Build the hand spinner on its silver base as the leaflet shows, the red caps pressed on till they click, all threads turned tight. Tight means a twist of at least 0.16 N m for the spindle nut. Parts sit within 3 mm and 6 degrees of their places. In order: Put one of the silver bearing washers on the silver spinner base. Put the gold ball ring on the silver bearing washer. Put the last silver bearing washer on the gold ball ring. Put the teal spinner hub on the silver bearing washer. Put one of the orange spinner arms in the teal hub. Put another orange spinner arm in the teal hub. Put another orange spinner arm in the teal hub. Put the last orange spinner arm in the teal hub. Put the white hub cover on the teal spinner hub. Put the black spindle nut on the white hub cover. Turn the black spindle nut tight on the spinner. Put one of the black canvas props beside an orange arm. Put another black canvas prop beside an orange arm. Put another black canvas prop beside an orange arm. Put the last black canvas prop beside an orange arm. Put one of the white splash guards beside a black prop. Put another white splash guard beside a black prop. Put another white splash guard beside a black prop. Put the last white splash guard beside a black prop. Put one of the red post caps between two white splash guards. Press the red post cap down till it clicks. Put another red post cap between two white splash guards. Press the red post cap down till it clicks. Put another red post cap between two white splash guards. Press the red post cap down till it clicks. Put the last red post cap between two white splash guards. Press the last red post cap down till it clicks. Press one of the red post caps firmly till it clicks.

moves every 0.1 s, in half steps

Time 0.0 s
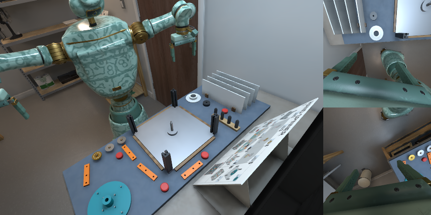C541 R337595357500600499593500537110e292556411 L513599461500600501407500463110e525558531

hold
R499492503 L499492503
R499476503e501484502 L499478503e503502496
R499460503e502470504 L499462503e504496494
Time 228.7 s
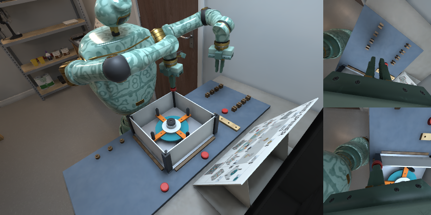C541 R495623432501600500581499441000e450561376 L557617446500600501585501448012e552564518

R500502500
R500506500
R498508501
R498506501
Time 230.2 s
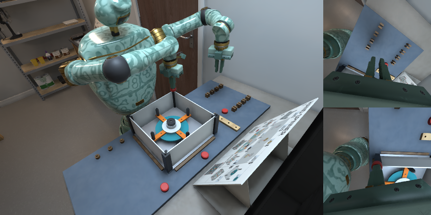C541 R496624432501600500581499441000e450562376 L557617447500600501585501448012e552564518

R498518501
R498512501
R498502501
R498492501
hold
R498494501
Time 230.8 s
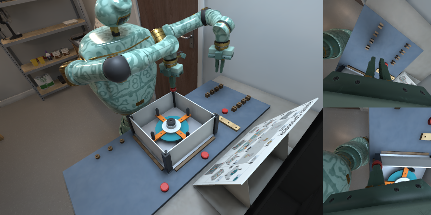C541 R496623432501600500581499441000e450561376 L557617446500600501585501448012e552564518

hold
hold
R492484493500502500540 L498500501500500500534
R481470480500504500540 L498500501
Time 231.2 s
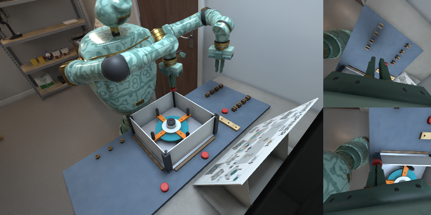C541 R495621431501600500580499440018e450560375 L557617447500600501585501448012e552564518

R462466454500508500540
R441470429500512500512e440486431
R427482413500514500500e422494418
R422494407500516500500e411500417
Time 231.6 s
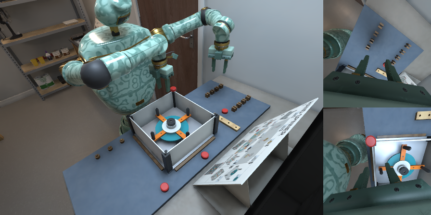C541 R482616416502600500575498434046e438557362 L557617446500600501585501448046e552564518

R421500405501518502500e402506421
R421500405499518503500e394506429
R419498406498516501500
R419500406498516501500 L500502500
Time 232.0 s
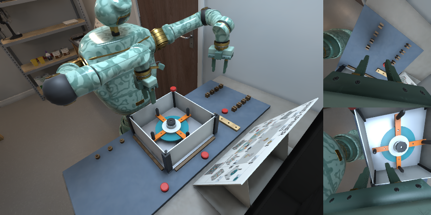C541 R466616396502600499566498425046e416558347 L557617447500600501585501448046e552564518

R420500403499516503500 L499512489
R420500403499516503500 L500528473500502500500
R418500404499518503500 L504558440500504500500
R419500406501518502500 L507584410500506500500
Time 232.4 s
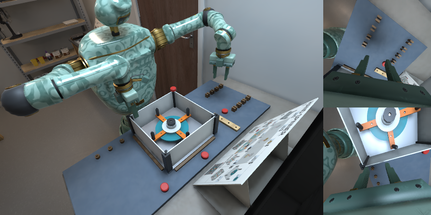C541 R449616375501600499556499417046e389560340 L558626438500600501584501446046e554564512

R421502405501516502500 L509600389500508500500
R420500403498516501500 L509602385498510501500
R420500403498516501500 L508594403497508499500
R421498405499516503500 L504580429497506499500
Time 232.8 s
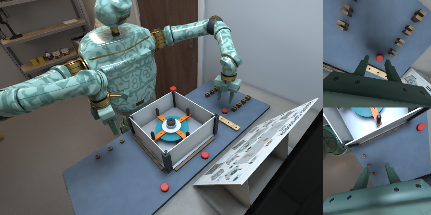C541 R433616355501600500546499411046e363563343 L560647417499600502581502441046e557569487

R421498405499518503500 L503552461
R421500405498518501500 L501528484
R427500413498516501500 L501510497
R435500425498512501500
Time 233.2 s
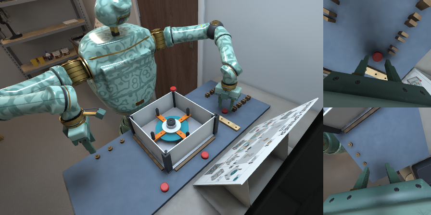C541 R417616336501600499535499406046e347568349 L560652413499600501580501441046e557574481

R457500448499508503500
R476500469499506503500 L500500500
R489498487
hold
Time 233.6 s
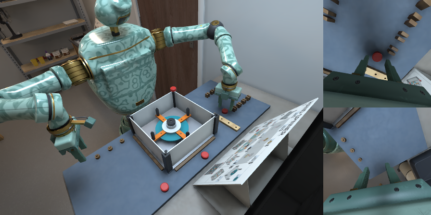C541 R413616330500600499532499405046e343569351 L560652413500600501580501441046e557574481

hold
hold
L501504502e499492498
L501510502e499496494
L500516500e500508496
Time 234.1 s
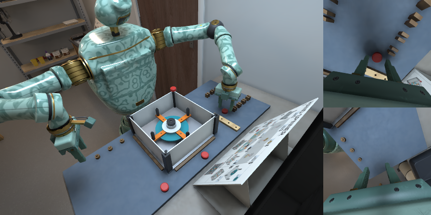C541 R413616330500600499532499405046e343570351 L560653413500600501580501441046e557573481

L500522500
L500526500
L498524501
L498514501
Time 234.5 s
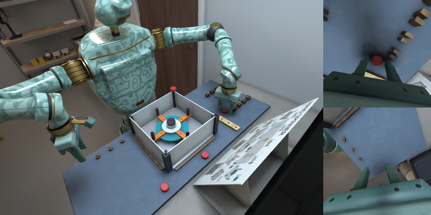C541 R413616330500600499532499405046e343570351 L560659413500600501580501440046e557576480

hold
hold
hold
L499500503500500500460
L501500502500500500460
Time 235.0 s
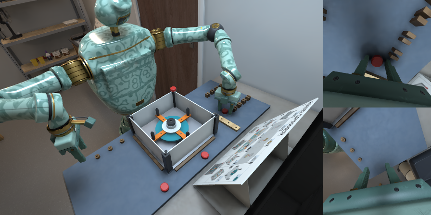C541 R413616330500600499532499405046e343570351 L560659413500600501580501440038e557576480

L500498500500500500462
hold
L498490501
L499476503
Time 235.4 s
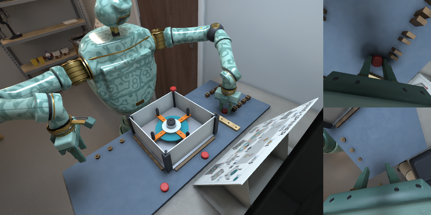C541 R413616330500600499532499405046e343570351 L560659413500600501580501440031e557576480

L498452496
L491426486
L475406461
L455400431
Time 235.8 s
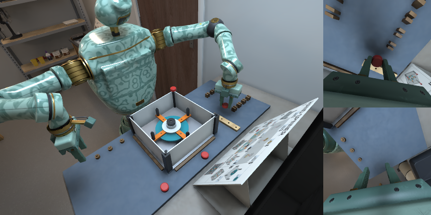C541 R413616331500600499532499405046e343570351 L558644409500600500580501441031e556569479

L444402407
L437406397
L436424400
L439452405
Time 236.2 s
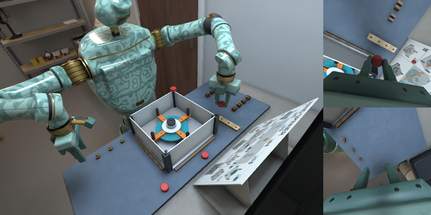C541 R413616330500600499532499405046e343569351 L546626389500600501580501441031e548560460

L453478425
L471496454
L489506481
L498510496
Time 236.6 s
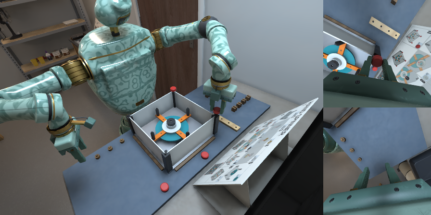C541 R413616330500600499532499405046e343570351 L539623377500600501580501441031e542560449

L500508500
L500506500
hold
hold
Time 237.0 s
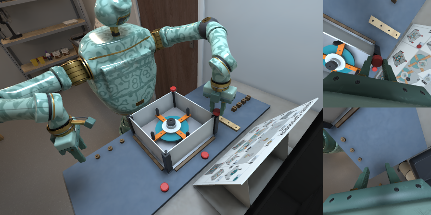C541 R413616330500600499532499405046e343570351 L539625377500600501580500441031e542561449

hold
hold
L501504502
L501510502
L501512502
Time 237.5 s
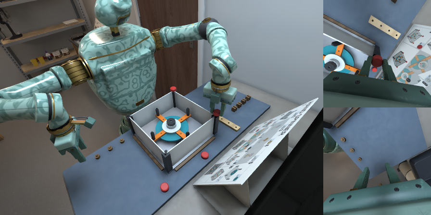C541 R413616330500600499532499405046e343570351 L539626377500600501580501441031e542562449

L498508501
L498508501
L500508500
L501506502
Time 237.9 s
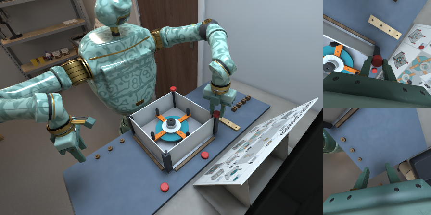C541 R413616330500600499532499405046e343570351 L539628377500600501580501441031e542563448

hold
hold
L500500500502500499510
hold
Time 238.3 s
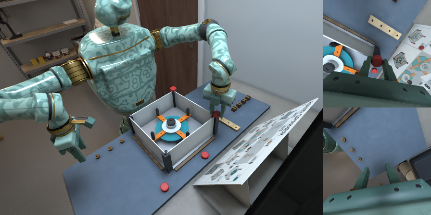C541 R413616330500600499532499405046e343570351 L539628377500600501580501441041e542563448

hold
hold
L498492501
L498482501
L499476503
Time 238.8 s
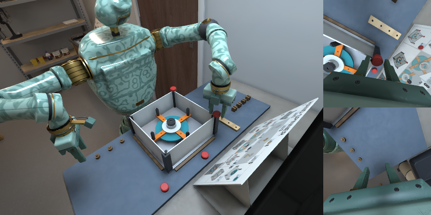C541 R413616330500600499532499405046e343570351 L539627377500600501580501441041e542562448

L501478502
L500486500
L500494500
hold
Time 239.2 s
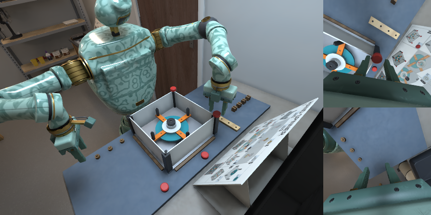C541 R413616330500600499532499405046e343570351 L539624377500600501580501441041e542560448

hold
L499498503500500500460
hold
hold
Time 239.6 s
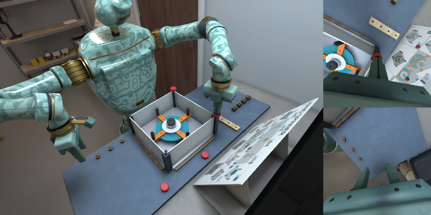C541 R413616330500600499532499405046e343570351 L539624377500600501580501441000e542560449

hold
L500502500
L500506500
L498508501
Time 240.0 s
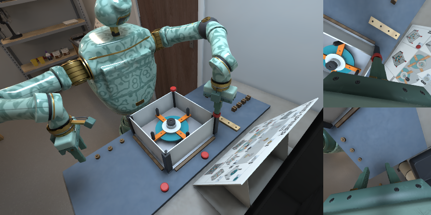C541 R413616330500600499532499405046e343570351 L539625377500600501580501441000e542561448

L498508501
L498506501
hold
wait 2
L501514502
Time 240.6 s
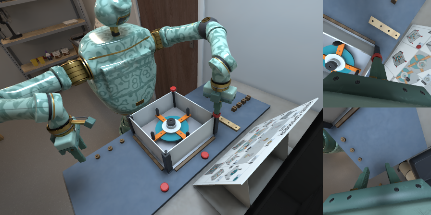C541 R412616330500600499532499405046e343570351 L539625377500600501581500441000e542561448

L501522502
L501526502500500500500
L500528500
L500530500
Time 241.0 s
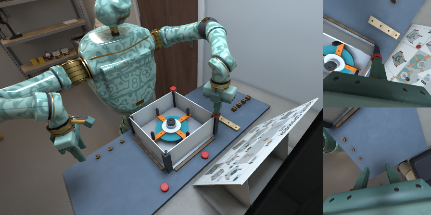C541 R412616331500600499532499405046e343569351 L539625377501600500581499441000e542561449

hold
hold
L501522502
L501514502
L501504502
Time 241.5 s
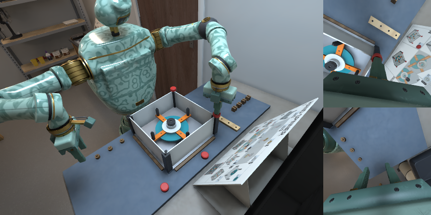C541 R412616330500600499532499405046e343570351 L539625377500600501580500441000e542561448

L498492501
L498490501
hold
hold
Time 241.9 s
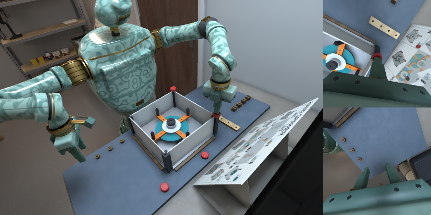C541 R412616330500600499532499405046e343570351 L539624377500600501580500441000e542560449

hold
L498482496500508500540
L495466489497522499540
L486460476496546497537
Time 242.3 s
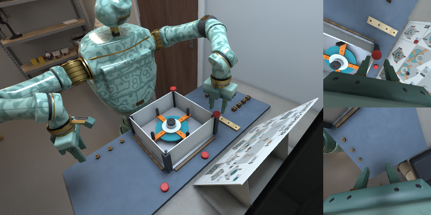C541 R413616330500600499532499405046e343570351 L539620375501600500573499432047e541559448

L477466462496568495500
L474480455497580493500
L472494451496586491500
L472516451496588491500
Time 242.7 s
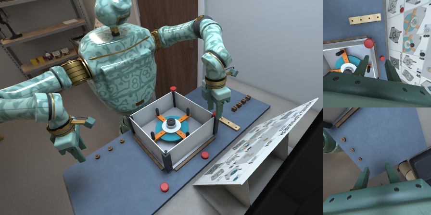C541 R413616330500600499532499405046e343570351 L533616366504600496523495403046e535556441

L472538451497588490500
L475566452498586487500
L474588450498586487500
L472598451498586487500
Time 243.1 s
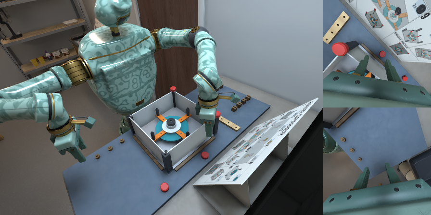C541 R413616330500600499532499405046e343570351 L527631355508599491460495408046e528564433

L474600455500584487500
L477592462500570487500
L484576472499552489500
L490550485499530494500
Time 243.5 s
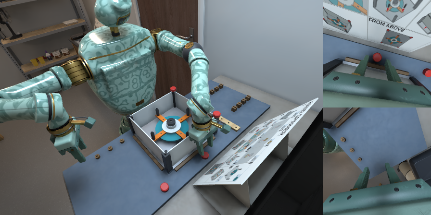C541 R413616330500600499532499405046e343570351 L523649348511599488423501436046e521577425

L497528495
L500512500
L500504500498500501500
hold
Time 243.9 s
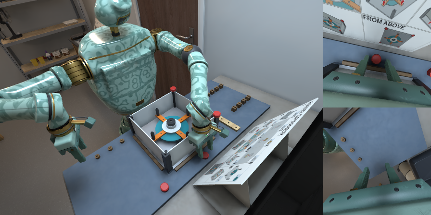C541 R413616330500600499532499405046e343570351 L523652347511599487422500438046e520580425

hold
hold
L499504503
L502512504503500501500
L502520504
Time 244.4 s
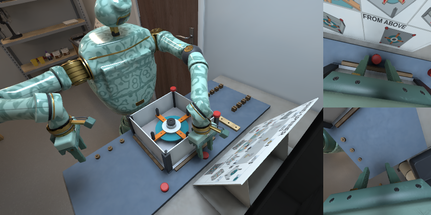C541 R413616330500600499532499405046e343570351 L523653348511599487422500438046e519581425

L499524503501500502500
L500524500
L500522500
L500512500
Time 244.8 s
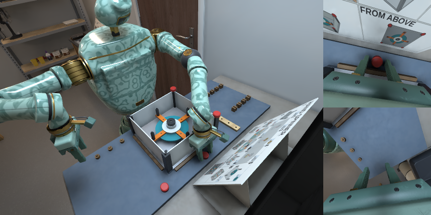C541 R413616330500600499532499405046e343570351 L523658348510599488422500438046e518584424

hold
hold
hold
L499500503500500500460
L499500503500500500460
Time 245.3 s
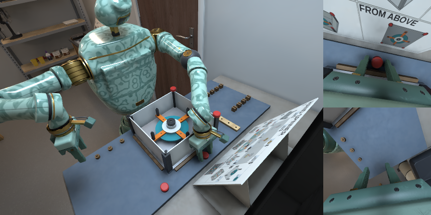C541 R413616330500600499532499405046e343570351 L523659348510599488422500438032e518585424

L500498500500500500468
L500498500
L498490501
L499476503
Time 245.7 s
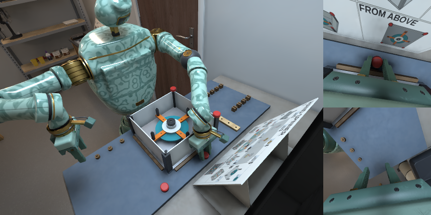C541 R413616330500600499532499405046e343570351 L523658348510599488422500438031e518584424

L501450502
L501422502
L498404501
L496398502
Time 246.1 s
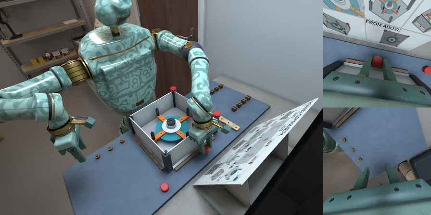C541 R413616330500600499532499405046e343570351 L523644348510599488422500438030e520575425

L478398510500506500500
L452400525500514500500
L423418539502520499500
L400444551503526501500
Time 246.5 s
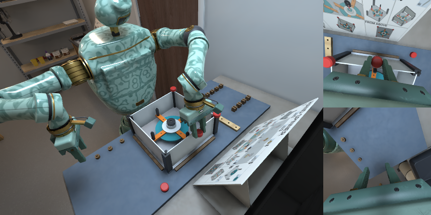C541 R413616330500600499532499405046e343570351 L514624352509599487417500445030e523560430

L385472556503532501500
L380490560501534502500
L380498560501532502500
L380500560501532502500
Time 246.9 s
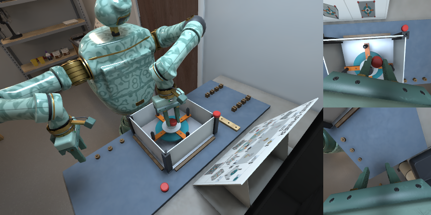C541 R413616330500600499532499405046e343570351 L490620364506599486406501465030e523553433

L379502558500532500500
L378502559501532502500
L378502561501534502500
L380500560501534502500
